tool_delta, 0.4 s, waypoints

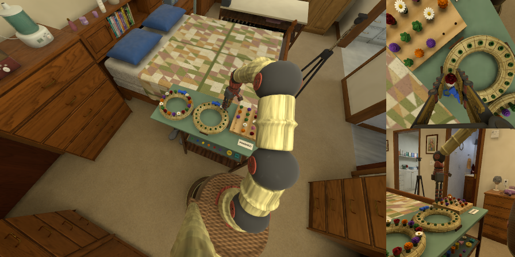R 254 797 587, -1 100 -1, -86 -1 -51, 29. Base. Camera 1717, 0 90 45, 100 0 0

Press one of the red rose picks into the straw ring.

R500499509500500500494 B500500500
